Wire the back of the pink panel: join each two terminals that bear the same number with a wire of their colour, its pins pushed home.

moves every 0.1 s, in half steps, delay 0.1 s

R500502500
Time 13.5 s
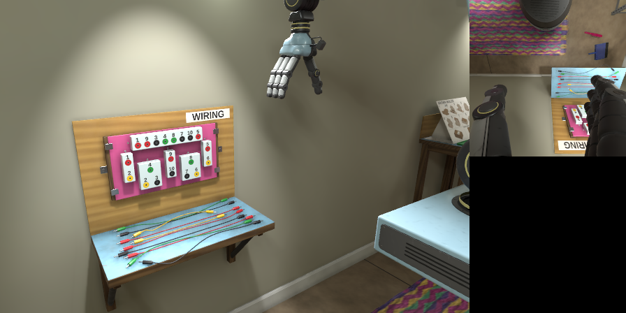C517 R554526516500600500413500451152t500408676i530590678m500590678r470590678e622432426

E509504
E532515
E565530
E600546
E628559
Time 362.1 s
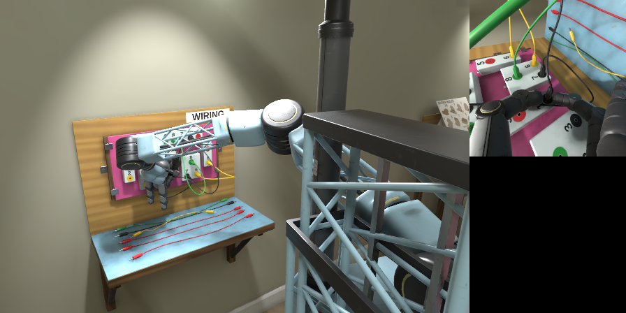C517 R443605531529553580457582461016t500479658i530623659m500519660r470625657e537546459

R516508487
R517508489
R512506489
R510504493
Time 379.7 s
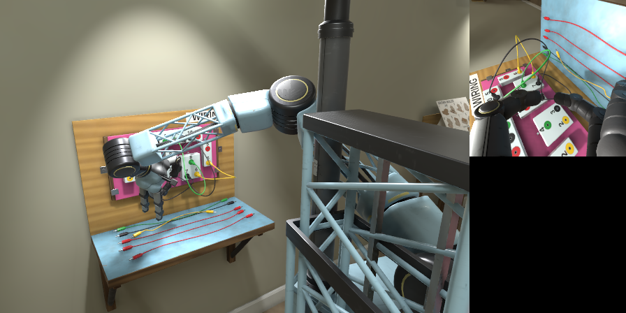C517 R449600498530554579450579465020t500477658i530623658m500521660r470625657e541531452

R597514461500526527500e547450487
R609516476500528527500e555444481
R613520489500528527500e562448484
R615522501500526527500e569460494
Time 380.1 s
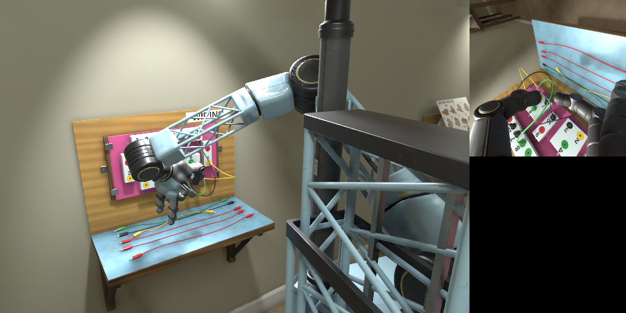C517 R468602491532558575431569476020t500477658i530623658m500521660r470625657e553518449

R616524512499526525500e577476505
R616528524499526525500e579486509
R611530528501524524500e576490508
R609532534500522522500e574492509
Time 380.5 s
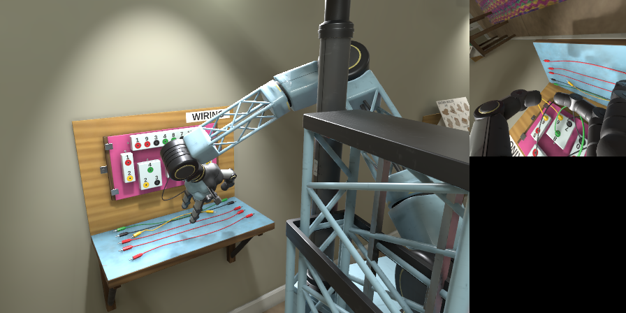C517 R491607493534563570417555490020t500477658i530623658m500521660r470625657e570511448

R605536538500522522500e572498508
R602540542500524522500e570504509
R597542545501524524500e566510511
R588544545502524526500
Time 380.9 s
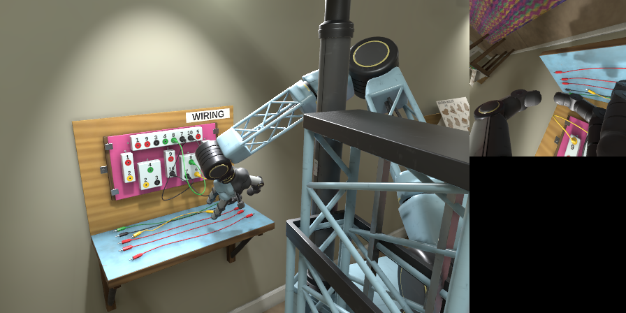C517 R512615501534568565409541505020t500477658i530623658m500521660r470625657e588509449

R576548544502524526500e537498497
R560548543502526526500e507482483
R542546539503526528500e490482485
R525542539501526529500e496504505
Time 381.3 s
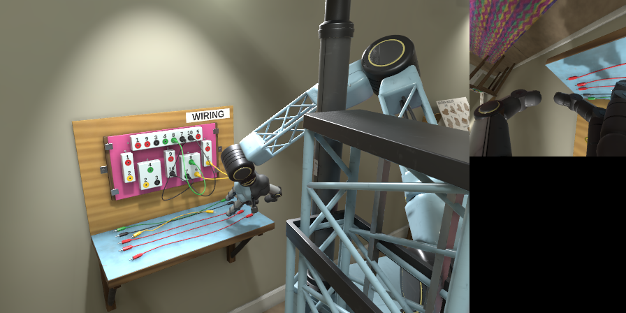C517 R526624509532573561405523522020t500477658i530623658m500521660r470625657e599508448

R509542540501526529500
R491538540501526529500
R478532540504526529500
R465528541504524529500
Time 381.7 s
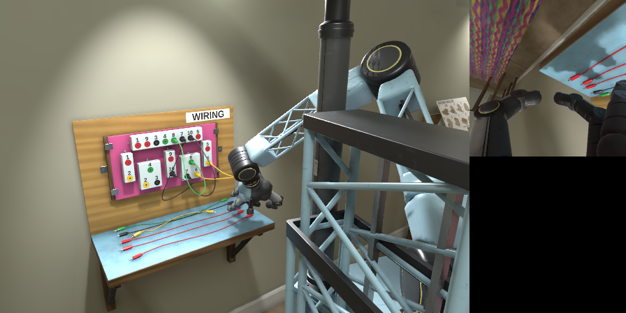C517 R526632517528578556408504540020t500477658i530623658m500521660r470625657e600512451

R458526542502522526500e479544538
R459520539502520521500e474542533
R465514532502514517500e475534526
R475508522502508513500
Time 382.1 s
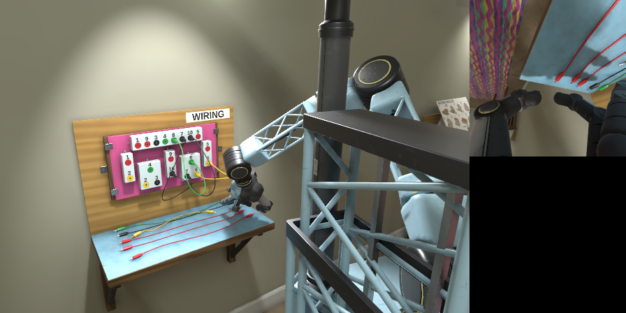C517 R518637526524581553417488554020t500477658i530623658m500521660r470625657e598520458

R484504513502504508500
R494504505
hold
R503502501500500500500
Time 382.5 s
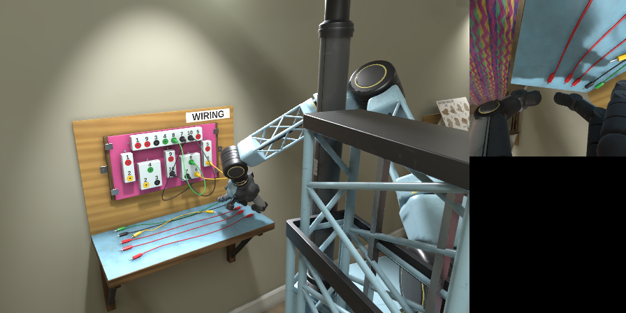C517 R515638528521582553419484556020t500477658i530623658m500521660r470625657e597523460

hold
R499504503500502500500
R493508508499506498500
R481516519498510496500
R466526531495518496500
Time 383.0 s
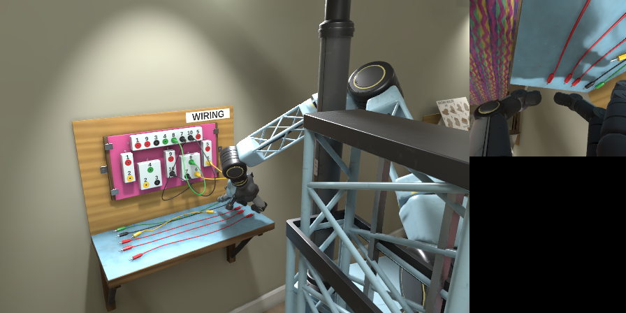C517 R514638529523582553420485558020t500477658i530623658m500521660r470625657e596524461

R457534538495522496500
R451536541495520496500e411570532
R457534538497516495500e420568528
R471530531498510496500
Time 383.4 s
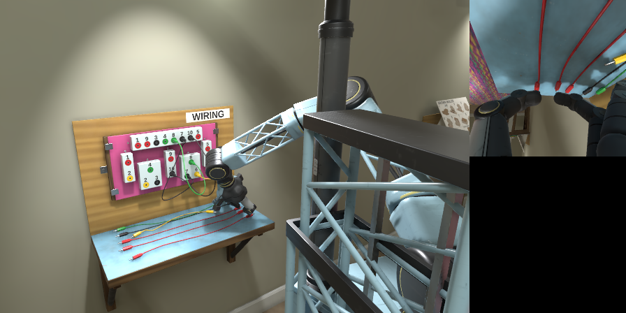C517 R506644536532583546428490569020t500477658i530623658m500521660r470625657e582534467

R487526523
R508518520
R520514521
R523512519
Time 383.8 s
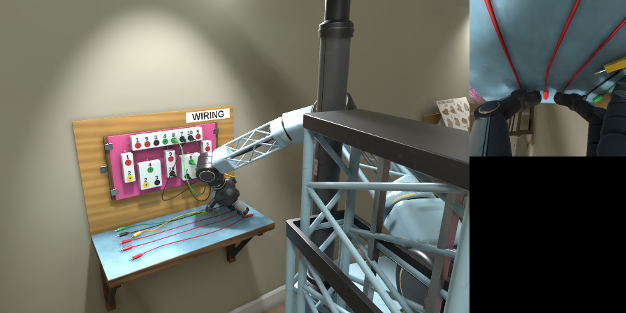C517 R503649541536583543431492572020t500477658i530623658m500521660r470625657e576542470

R519510515
R512510510
R506508504i500502498
R503506501i500502498
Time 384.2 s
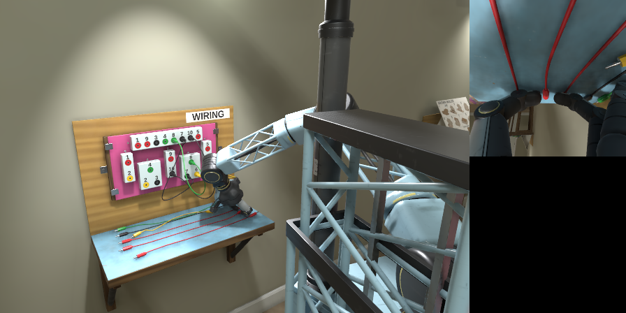C517 R506651544535583544431492572020t500477658i530624658m500521660r470625657e578543470

Rt500499500
Ri500503497
Rm500501500
Rt500499500
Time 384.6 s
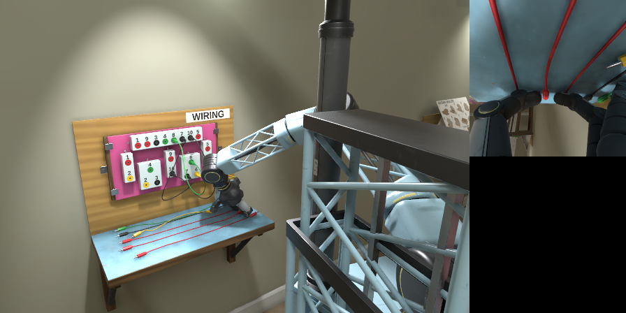C517 R506651544535583544431491572020t500477658i530624658m500521660r470625657e578543470

hold
Rt500501500i500502498m500499500
R503506496t500504500i500501499m500495500
R504506491t500505500
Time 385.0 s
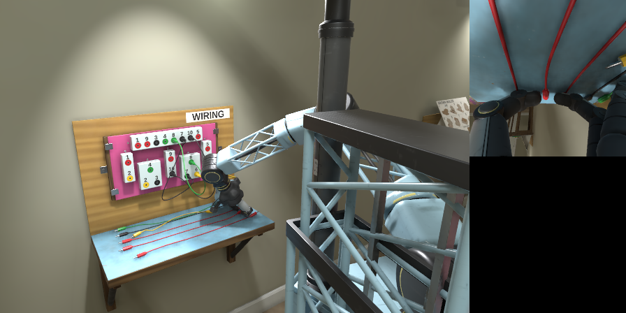C517 R506651544535583544431491572020t500477657i530624658m500521660r470625657e578543470

Rm500495500
R503504496t500503501m500495500
Rt500503501m500495500
Rm500495500
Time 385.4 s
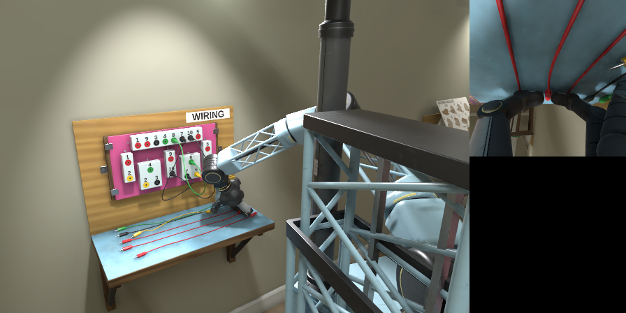C517 R506651543535583544431491572010t500482657i530624658m500515660r470625657e578542470

R502502499t500504500m500495500
R502498499t500501499m500497498
R504488494t500503498i500499501m500494497r500498502
R505478488t500504498i500498502m500493496r500497503
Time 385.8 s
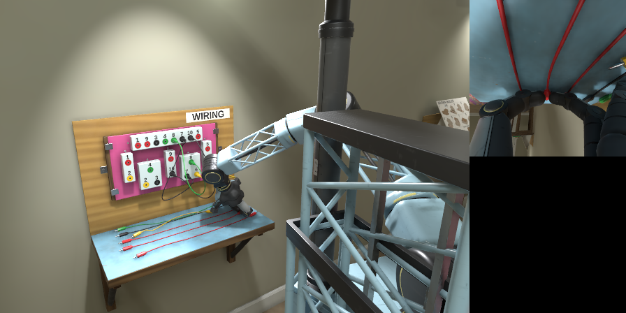C517 R506651543535583544431491572005t500484658i530624658m500512661r470625657e578542470

R513470473i500497503r500495504e506476490
R520472456i500495504m500492496r500494505e515468486
R528474445t500505497i500494505m500491496r500494505e519460481
R529478438t500506497i500494505m500491495r500492506e516458478
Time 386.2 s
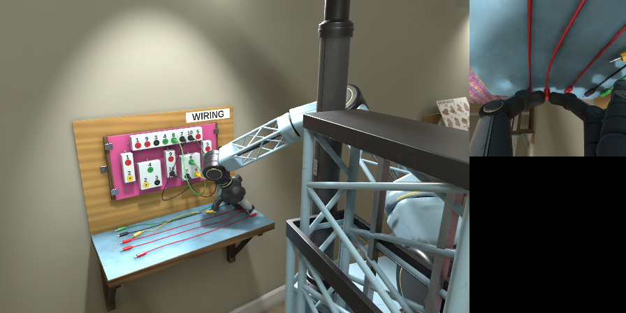C517 R508646538535583544431491572004t500483658i530620661m500511660r470619661e582537468

R526484446t500507496i500494504m500490494e511466483
R520490460i500497502m500489494r500496503
R511496481t500508496m500488494r500497502
Ri500496503m500487493r500497502
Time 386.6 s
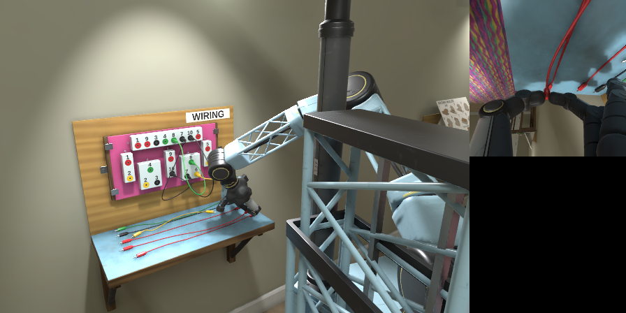C517 R513642527535582544431491572004t500484658i530613667m500511660r470612667e587529464

Ri500493505r500496503
Rt500508495i500493505r500494503
Rr500495503
hold
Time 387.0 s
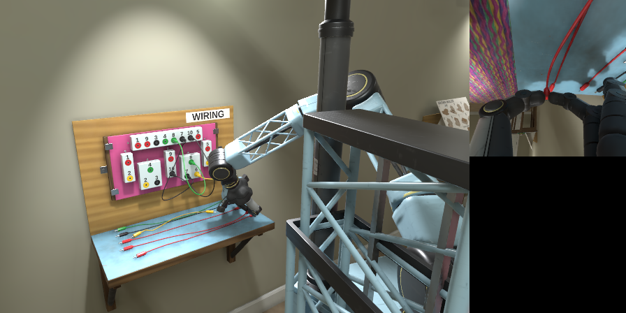C517 R513641527535583544431491572004t500484659i530608670m500511661r470608670e587528464

Rr500495503
hold
hold
R504500498
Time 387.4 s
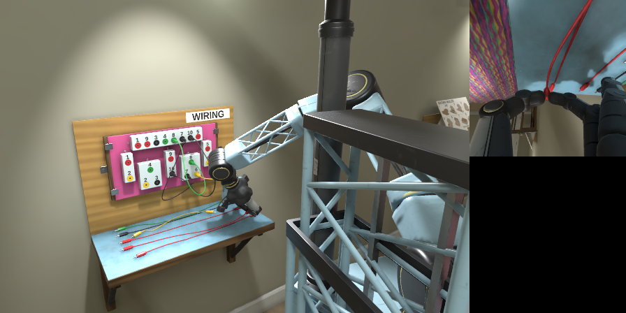C517 R513641527535583544431492572004t500484659i530606672m500511661r470602673e587529464

R504496491
R503492480500498500500
R503482462500494500500
R504472446500490500500
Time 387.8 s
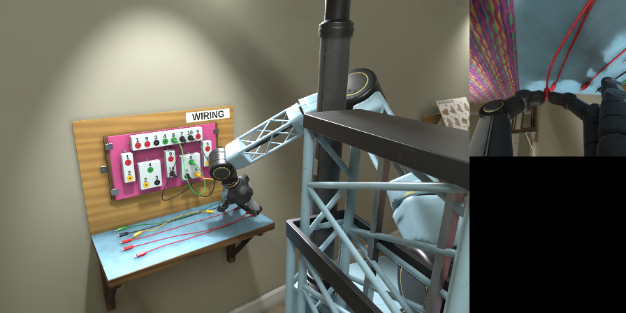C517 R514641525535583544431491572004t500484659i530606672m500511661r470601674e587527463

R503458427500486500500e509452466
R498448413498484501500t500509495m500486492r500499500e513446460
R490440411498480501500t500511494m500484490e510442454
R479436412498476501500t500512493m500481488r500499500e502442452
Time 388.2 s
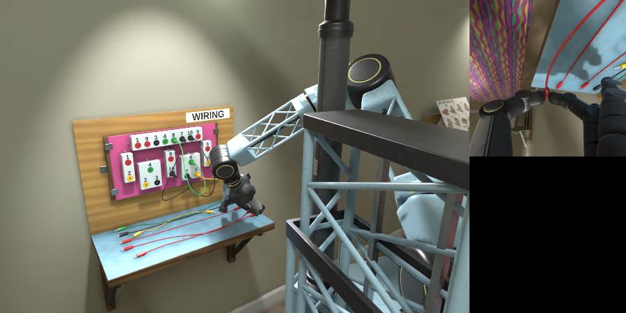C517 R514633511531582547424491565004t500484659i530606672m500511661r470600674e592517456

R464434417497472499500t500514491m500479486r500497501e496448453
R454432424497470499500t500515490m500477484r500496501e490456458
R439434434497466499500t500516489m500475482r500496501e484466465
R431436443498464501500r500498501e480474474
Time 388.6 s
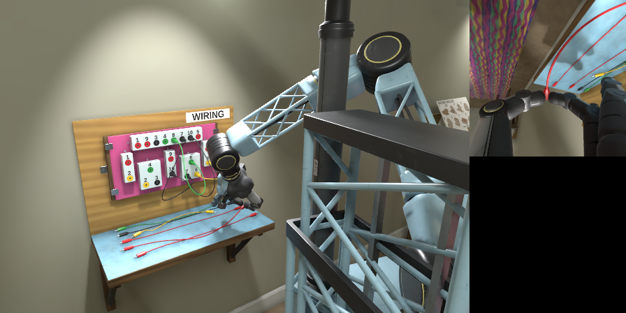C517 R506619494521583552413492549004t500484659i530606672m500511661r470596675e594505446

R422442453498462501500e477484485
R420446462498462501500e474492493
R419452474498462501500e474502502
R420456485498460501500e475508508
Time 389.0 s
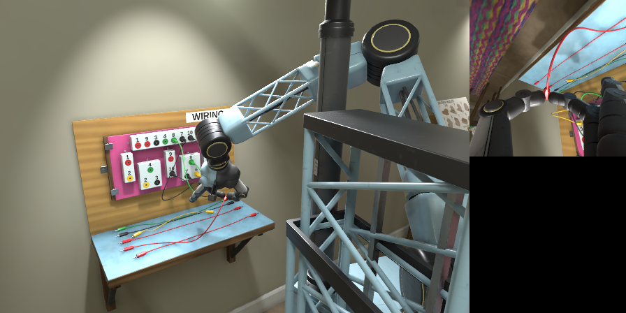C517 R491607484507583555404492525004t500484659i530606672m500511661r470595676e593501441

R427460497500460500500e479514515
R434466507500460500500e484520522
R438470519498460501500e490528528
R444476531498460501500e492534533
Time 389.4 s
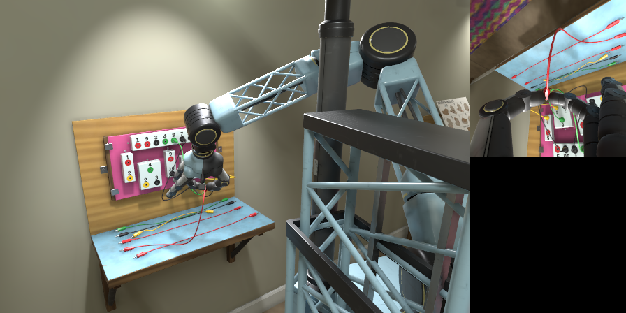C517 R475598483492584554400493497004t500484659i530606672m500511661r470595676e592503443

R450478543499460503500e496538536
R456482554499460503500e499544541
R460484568499460503500e500552547
R463488577501460502500e497560551
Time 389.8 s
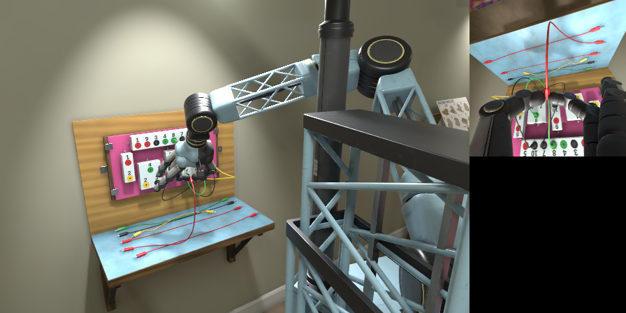C517 R463593491478584549405492470004t500484659i530606672m500511661r470595676e594510450

R470490585501464502500e492564549
R472492586501468502500e483566547
R472494582501474502500e474560541
R473498575501480502500t500517489m500474482e465550533
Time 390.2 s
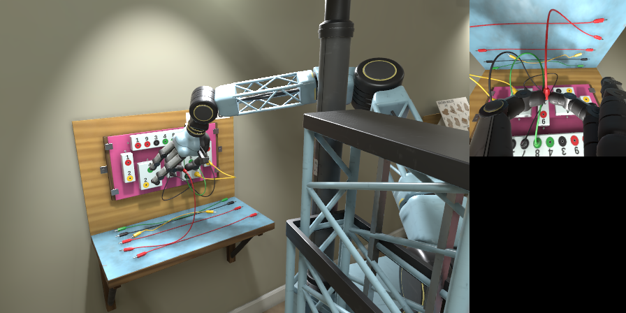C517 R456591507466585541416492447004t500484659i530606672m500511661r470595676e595523460

R476498559501488502500e460536523
R480500544e460524514
R486500525t500516489m500476484
R493500517t500513492i500499501m500481488r500498501
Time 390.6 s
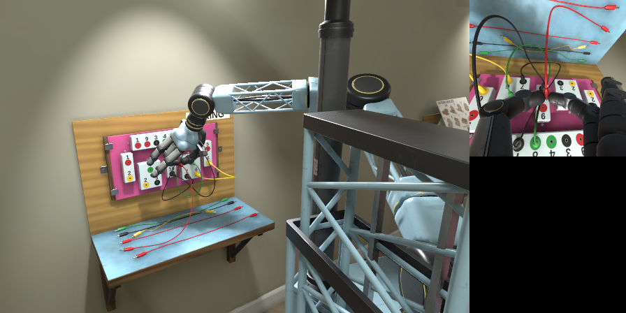C517 R450590520462585537422491438004t500484659i530606672m500511661r470595676e591531465

R499500507t500510494i500498501m500486492r500496501
Ri500500499r500498501
Ri500502499
Rr500502499
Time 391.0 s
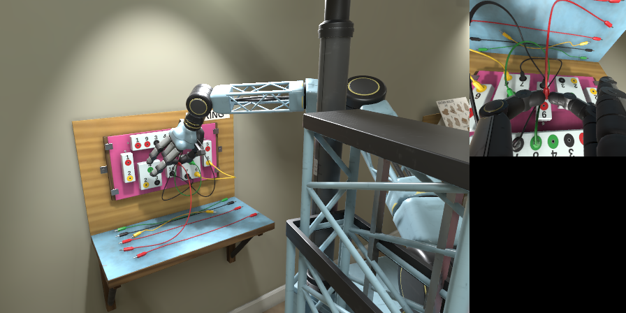C517 R449590522462584537422492439004t500484659i530602674m500511661r470592677e590532466

hold
hold
R499498507497500499500
R494496514494500496500
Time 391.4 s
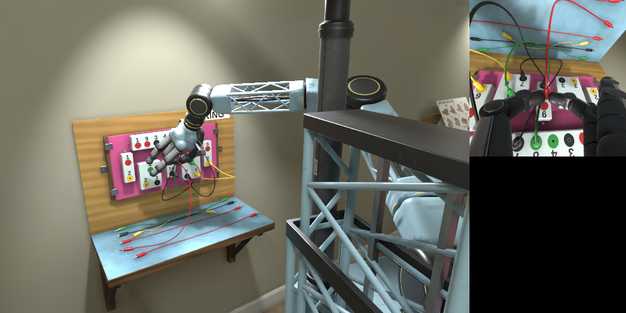C517 R449590522462584538421492439004t500484659i530605672m500511661r470593677e590532466

R490496523492498493500
R489494526492498493500
R490494523492500493500
R492496520493500495500i500502498r500501500
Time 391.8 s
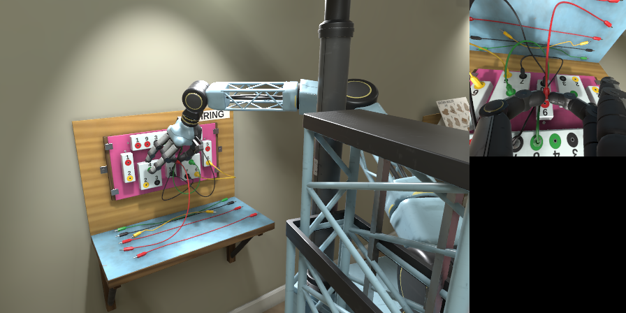C517 R447589526464588533422491438004t500484659i530605672m500511661r470593676e584534467

R492500515
R495504512
R496504506
hold
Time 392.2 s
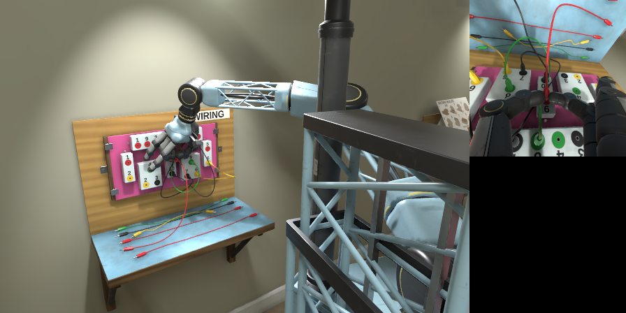C517 R445589529467589530422491438004t500484659i530602674m500511661r470595676e578536467

hold
hold
hold
R501504502
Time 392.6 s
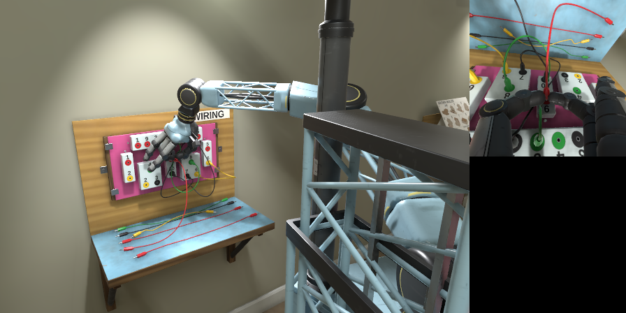C517 R445589529467589530422491439004t500484659i530601674m500511661r470595676e578536467

R500506504e477512503
R498506505
R496506506
R496504505
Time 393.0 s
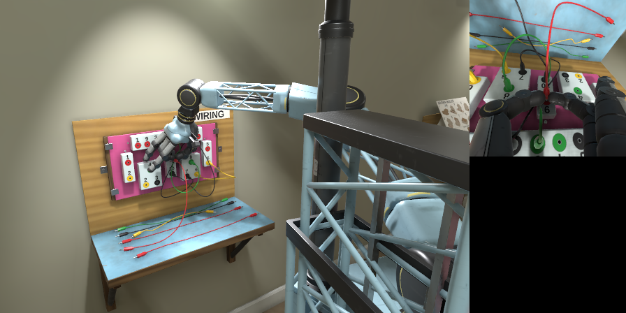C517 R444590530467589530422491439004t500484659i530601674m500511661r470595676e577538468

R497504504
R499502503
Rm500485491
Rt500512493m500483490
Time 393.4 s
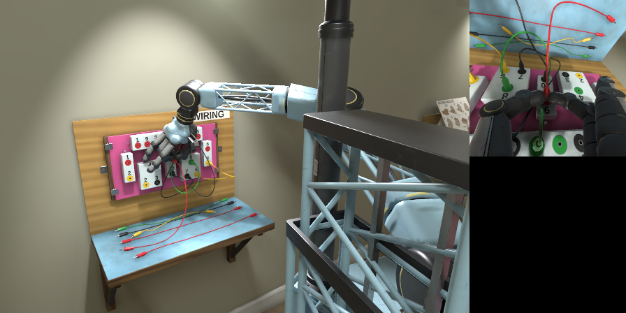C517 R443590531467589530422491439004t500484659i530601674m500511661r470595676e576538468

R501502502t500513492m500480488
Rt500515491m500478486
Rt500517489m500475483
R499500503t500518489m500474482
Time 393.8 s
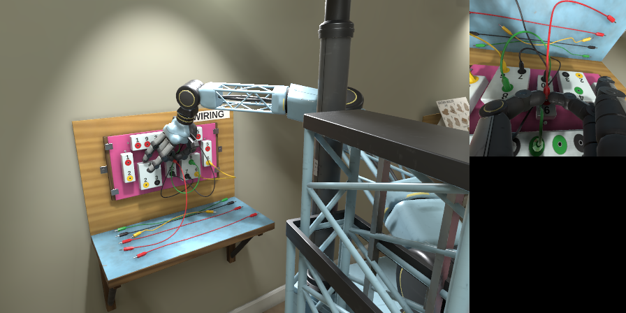C517 R443590531467589530422491439004t500483659i530601674m500511661r470595676e576538468

hold
R498500505t500518488
R498500505500500500500
R496502506
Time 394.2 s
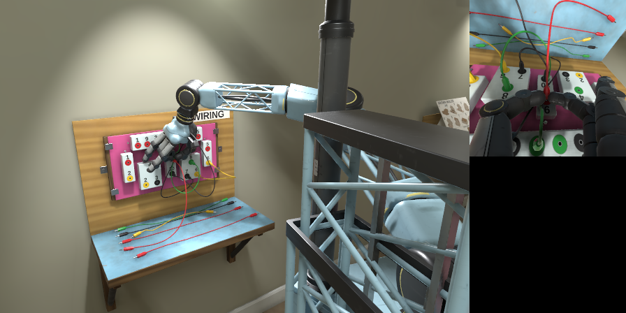C517 R443590531467589530421491439004t500484659i530601674m500511661r470595676e576538468

hold
R496500506
R497500508
R497500508
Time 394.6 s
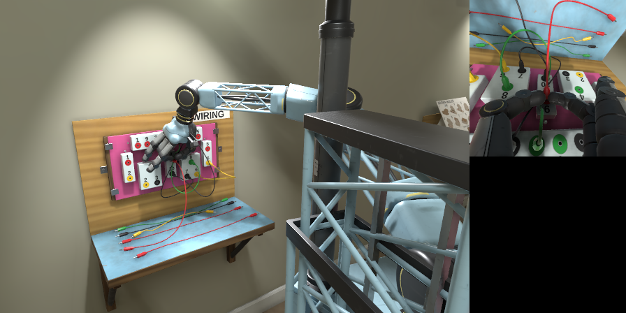C517 R443590531467589530421492439004t500484659i530601674m500511661r470595676e575539468

R499502507
hold
hold
hold
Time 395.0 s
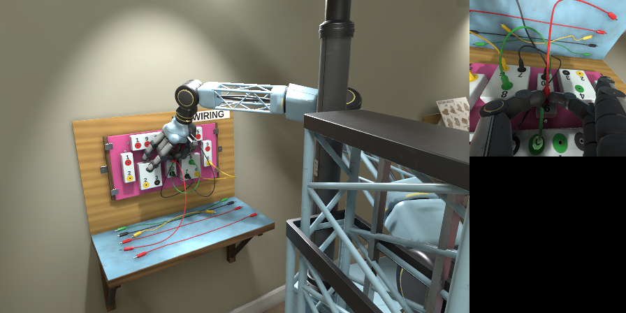C517 R442590532467589531421492439004t500484659i530601674m500511661r470595676e575538468

Rt500516490i500503498m500476484r500503499
Rt500509494i500513491m500488491r500513493
Rt500499498i500521485m500502497r500526484
Rt500496499i500519486m500507499
Rt500495499m500508500r500516488
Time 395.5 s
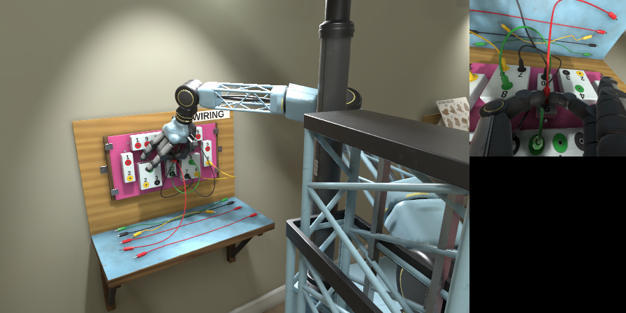C517 R442590532467589531421492439004t500484659i530608670m500511660r470607670e575538468

Ri500506495r500511491
Rt500497500i500506495m500503501r500509491
Rt500498500r500505495
R503502501m500499500r500500501
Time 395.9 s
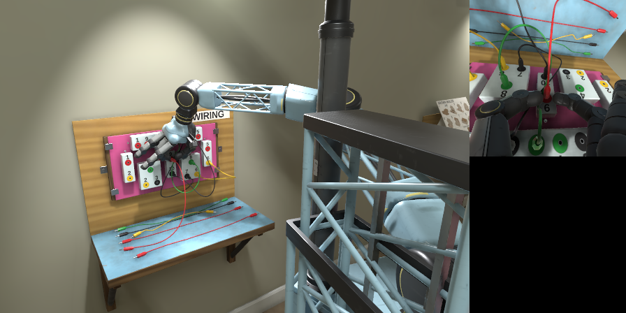C517 R442590532466589531421492439016t500479658i530623659m500519660r470625656e575539468

R505504497m500499500
R509506491
R511508486
R513510482
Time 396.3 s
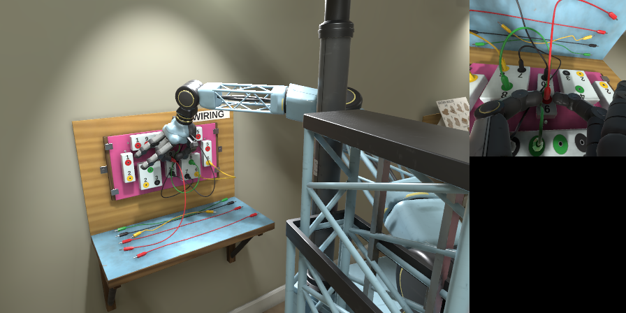C517 R443591532467589531421492439016t500478658i530625657m500518660r470625656e576538468

R513508482t500501500
R513508482
R511506486e496502502
R509506491t500501500
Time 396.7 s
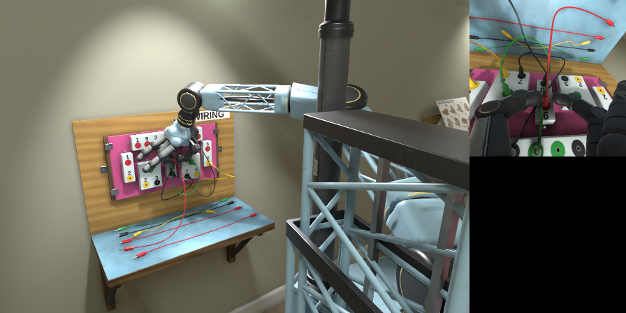C517 R445592528467589530421492439016t500479658i530625657m500518660r470625656e579537468

hold
hold
hold
hold
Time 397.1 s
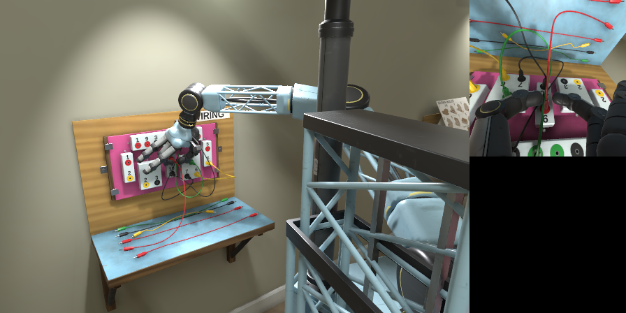C517 R446593527467589530421491439015t500479658i530625657m500518660r470625656e580537468

hold
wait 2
Rt500502500m500497500
R501500502t500505500m500495500
Rm500495500
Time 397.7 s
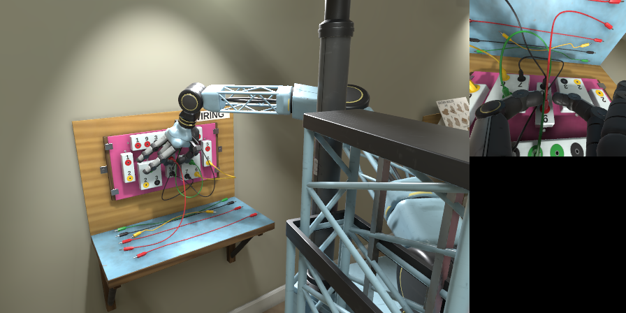C517 R446593527467589530421491439014t500480658i530625657m500517660r470625656e580537468

R501502502t500504500m500495500
R501502502t500504500m500495500
R498502505t500504500m500495500
R496504509t500504500m500500499
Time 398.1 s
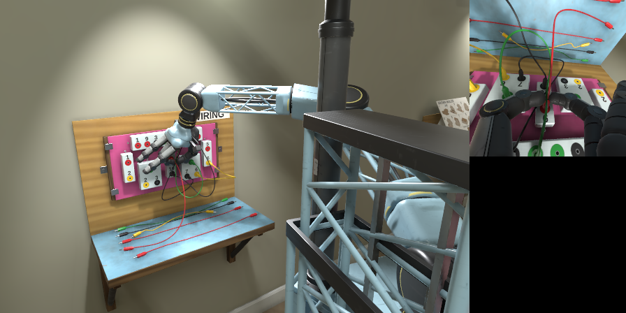C517 R445593527467589530421491439004t500484658i530625657m500512661r470625656e580537468

R495504512t500500499m500498499
R494504514t500505497i500498502m500489494r500496503
R495504516t500511493i500495505m500479488r500493506
R494506514t500515491i500491508m500473483r500493506
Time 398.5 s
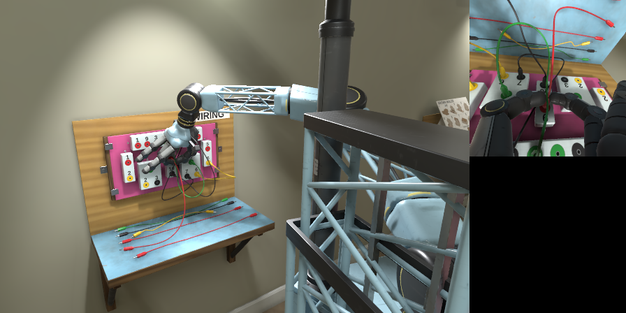C517 R444593529467589530421491439003t500485658i530624657m500512660r470624657e578538468

R495508512i500491507r500492506
Ri500492506m500475484r500492506
R497506511i500492506r500492506
Ri500492505r500492505
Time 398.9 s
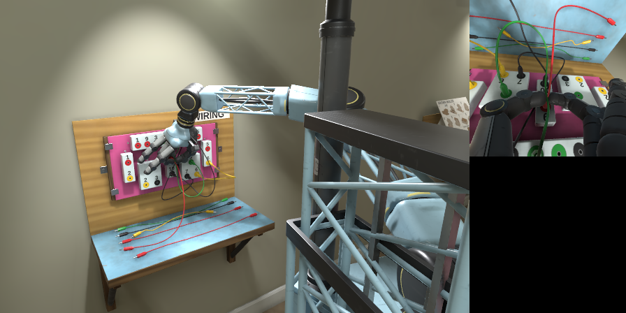C517 R444593529467589530421491439001t500486657i530614666m500511659r470615665e577538468

Ri500492505r500492505
R495506512i500496503r500492505
R491502514i500494503r500492505
R487500514i500497502r500492504
